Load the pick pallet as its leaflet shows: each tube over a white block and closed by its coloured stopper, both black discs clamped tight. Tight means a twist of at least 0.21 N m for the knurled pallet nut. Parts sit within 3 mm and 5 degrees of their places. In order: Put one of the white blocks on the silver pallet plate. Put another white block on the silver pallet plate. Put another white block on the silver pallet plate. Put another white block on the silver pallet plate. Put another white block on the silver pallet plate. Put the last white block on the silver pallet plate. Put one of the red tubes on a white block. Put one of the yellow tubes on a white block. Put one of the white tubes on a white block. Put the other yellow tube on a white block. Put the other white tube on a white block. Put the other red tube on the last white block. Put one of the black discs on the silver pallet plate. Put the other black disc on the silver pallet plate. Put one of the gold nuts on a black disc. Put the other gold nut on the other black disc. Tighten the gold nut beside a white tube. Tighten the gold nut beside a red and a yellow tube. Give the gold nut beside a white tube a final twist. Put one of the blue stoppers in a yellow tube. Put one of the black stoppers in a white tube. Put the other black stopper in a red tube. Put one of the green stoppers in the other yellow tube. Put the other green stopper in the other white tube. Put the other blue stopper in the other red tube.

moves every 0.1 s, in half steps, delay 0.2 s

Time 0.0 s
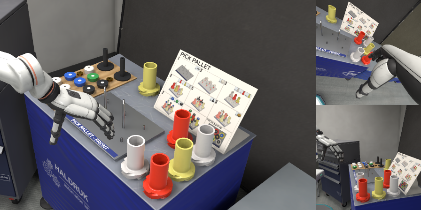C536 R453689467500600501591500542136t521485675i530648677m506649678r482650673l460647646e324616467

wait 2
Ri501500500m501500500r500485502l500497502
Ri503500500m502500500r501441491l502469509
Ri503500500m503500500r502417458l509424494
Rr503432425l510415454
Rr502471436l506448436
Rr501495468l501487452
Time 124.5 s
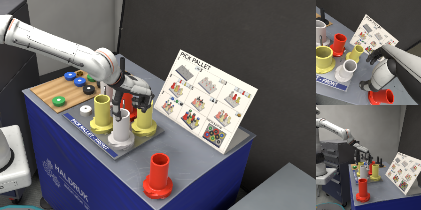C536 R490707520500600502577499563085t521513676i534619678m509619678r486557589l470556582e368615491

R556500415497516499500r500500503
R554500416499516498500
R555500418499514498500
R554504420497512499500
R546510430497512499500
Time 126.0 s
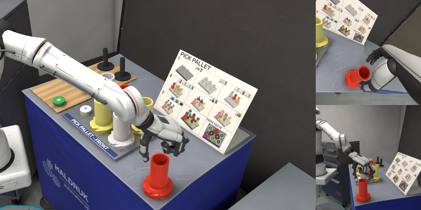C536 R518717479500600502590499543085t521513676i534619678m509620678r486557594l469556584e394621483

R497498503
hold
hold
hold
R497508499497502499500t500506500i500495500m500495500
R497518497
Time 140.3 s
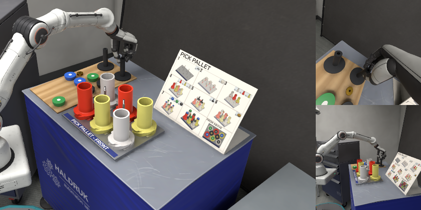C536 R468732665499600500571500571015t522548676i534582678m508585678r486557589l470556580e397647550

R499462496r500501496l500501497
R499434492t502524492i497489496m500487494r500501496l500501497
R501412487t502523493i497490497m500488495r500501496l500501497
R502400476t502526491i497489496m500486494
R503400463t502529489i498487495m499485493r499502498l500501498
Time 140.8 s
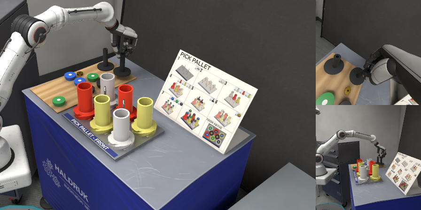C536 R468722665499600501570500571015t522548676i534582678m509585678r486558582l470558574e396645548

R504408447t503532488i497485494m499483492
R505416432r499502499
R507430416
R510442405
R509458398
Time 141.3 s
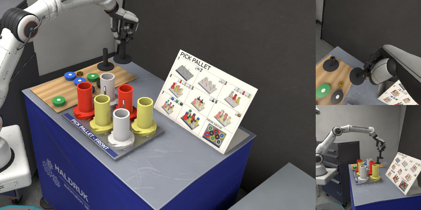C536 R469698652500600501570499571014t521548676i533582678m508586678r486560580l469559572e393635538

R510468394
R509476392
R510478390
R509480392
R510482394
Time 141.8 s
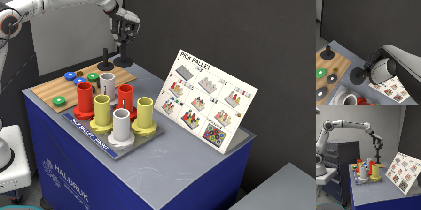C536 R472688624500600502570499571014t521548676i533582678m508586678r485560580l469559572e386623519

R511482391
R510480390
R510480390
R510480390
R511480391
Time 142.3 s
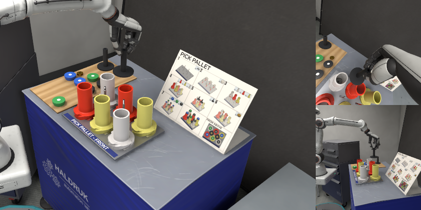C536 R475683595500600502570499571014t521548676i533582678m508586678r485560580l469559572e376617502

R510484394
R510496394
R510512405
R508534429
R504550458
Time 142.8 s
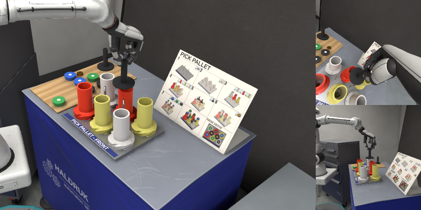C536 R478681564500600502570498571014t521548676i533582678m508586678r485560580l469559572e365615492

R502546482
R500532494
R499516496
R499504496
hold
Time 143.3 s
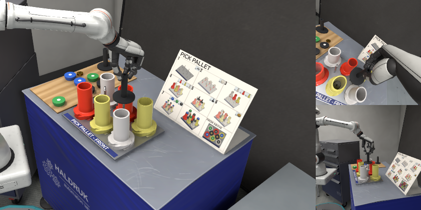C536 R479690559499600501570500571014t521548676i533582678m508586678r485560580l469559572e364615492

hold
R499498498499502498500
R496502501499502496500
R492504503499500496500
R494506500
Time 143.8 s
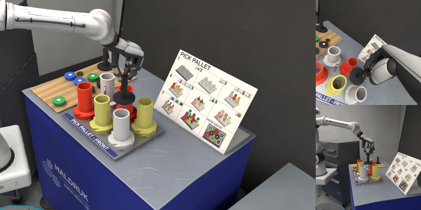C536 R479691559500600501571499570014t521548676i533582678m508586678r485560580l469559572e364615492

R497506499501500497500
R499510498
R499508498
R499508498
R499510498
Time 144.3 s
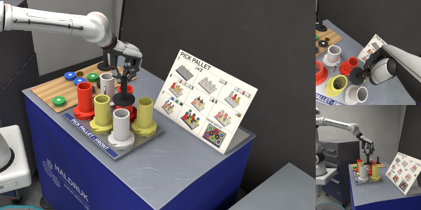C536 R478693559502600501571498570014t521548676i533582678m508586678r485560580l469559572e363615491

R499510498
R499508498
R499508498
R499508498
R499508498
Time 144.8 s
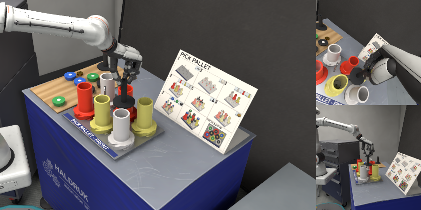C536 R479696559502600501571498570014t521548676i533582678m508586678r485560580l469559572e363615491

R499508498
R497508499
R497508499
hold
hold
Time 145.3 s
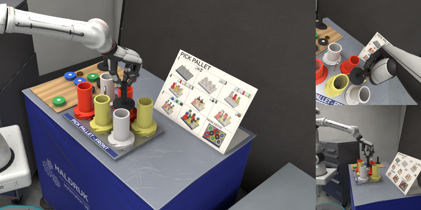C536 R478699559502600501571498570014t521548676i533582678m508586678r485560580l469559572e364615492

hold
R499510498
R499524498
R499540498
R499550498
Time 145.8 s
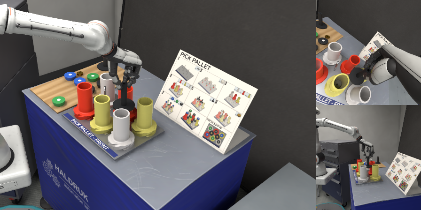C536 R478702559502600501571498570014t521548676i533582678m508586678r485560580l469559572e364615492

R499558498
R499556498
R499550498
R499546498
R499536498
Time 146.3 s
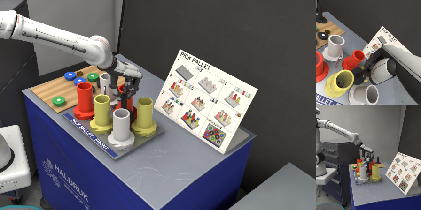C536 R479716559502600500571498570014t521548676i533582678m508586678r485560580l469559572e368615493

R499526498
R499516498
R499512498
hold
hold
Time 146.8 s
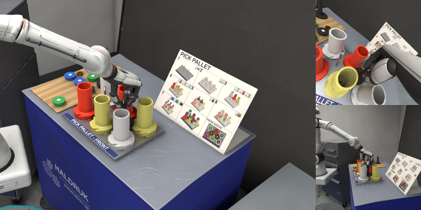C536 R479724559502600501571498570014t521548676i533582678m508585678r485560580l469559572e371616495

Rt502524492i498489496m500487494
R499500498t501508498i499496499m500495498
Rt500499500i500501500m500501500
R499496498t500499500i500501500
R499482498t500499500i500502500m500501500
R500464500t500498500i500502500m500502500
R496440508t500495500i500507500m500505500r500499502l500499502
R492426520t500489500i500513500m500511500r501496504
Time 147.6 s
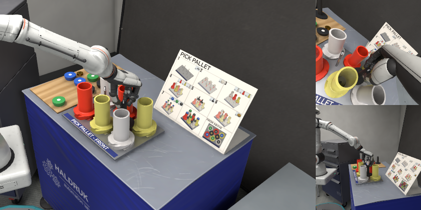C536 R479722559502600501571498570020t521545677i534585678m509588678r485560580l469559572e370616494

R485438550498498501500t500491500m500509500r500498508l501497507
R479460580r500499506l501498505
R474484597500496500500r500500504l502497505
R472498602501496502500r500500503l501498504
R472504602r500500503
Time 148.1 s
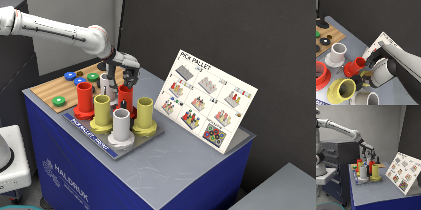C536 R475708572502600500570499571042t521535677i534598678m509599678r486558587l469556579e369616495

R472504602503496501500r500500503l500500502
R470504603r500500503l501501502
R472504602502496499500r500500503
R473504600502496499500l500501502
R471504600504496500500
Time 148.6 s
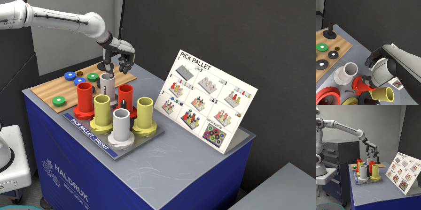C536 R468709598501600499568500573043t521534677i534598678m509599678r486557592l470555583e375617503

R471504600504496500500
R472504602
R473504600502496499500
R472504598
R473504600504496500500
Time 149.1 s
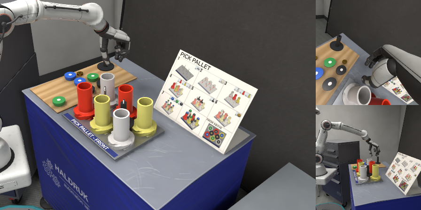C536 R460711629501600499566501575043t521534677i534598678m509599678r486557594l470555585e383623521

R473504600504496500500
R473502600503496501500
R473502600
R473504600504496499500
R472504598504496499500
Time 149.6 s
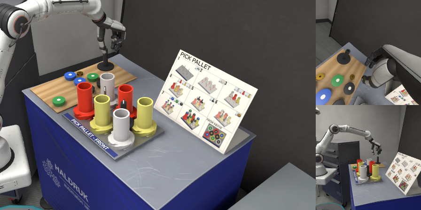C536 R452712657500600499563501577043t521534677i534598678m509599678r486557594l470555585e388635540

R474506593
R479510587502498499500
R482526566
R489540545504498500500
R493540522504498500500
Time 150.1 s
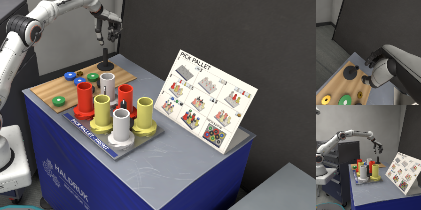C536 R446714681500600498562501579043t521534677i534598678m509599678r486557594l470555585e390651557

R498530507
R500514500
R500504496
hold
hold
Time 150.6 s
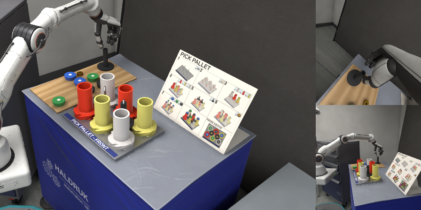C536 R444723688499600499561501579043t521534677i534598678m509599678r486557594l470555585e391659562

R494508496t500502500i500498500m500498500
R492522495502498499500t500505500i500495500m500494500
R494530496
R499530496t500504500i500495500m500494500
R499526496t500504500i500495500m500494500
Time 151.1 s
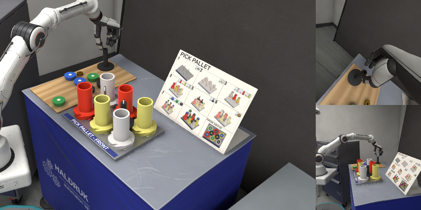C536 R443727688500600500560500580036t521538677i534595678m509595678r486557594l470555585e390657561

R499516496t500504500i500495500m500494500
R499504496t500504500i500495500m500494500
Rt500504500i500495500m500494500
Rt500504500i500495500m500494500
R499498498t500499500i500495500m500499499
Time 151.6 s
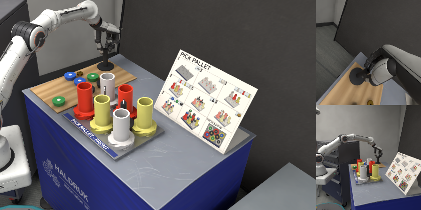C536 R443732688500600500560500580023t521543677i534588678m509586678r486557594l470555585e390657561

Ri500494500
Rt501508498i499497499m500495498
Rt502521494i498494497m500489496r500500496l501501497
Rt502523494i498493497l501501496
Rt502524493i498490496m499489495r500500496
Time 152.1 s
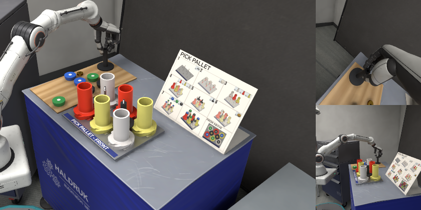C536 R443732688500600501560500580019t521543677i534582679m509583678r486557594l470555585e390657561

Rt502524492i498489496m499488495r500500496l501501496
R499494496r500500496
R499480496r500501496l500501497
R499462496r500501496l500501497
R500438494t501525492i498488496m499486494r500501496l500501497
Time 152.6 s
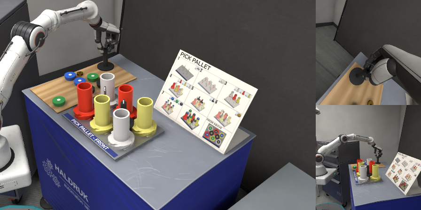C536 R443732688500600501560500580015t522546676i534583678m509582678r486557587l470557578e390657561

R500418487r499501496l500501497
R502404478500502500500t502528491i497486495m499485493r499501497l500501497
R504402464t502531489i497485494m500484492r499502498
R504408447498504501500t502532488i497484494m500483492r500502498
R505418432l500500499
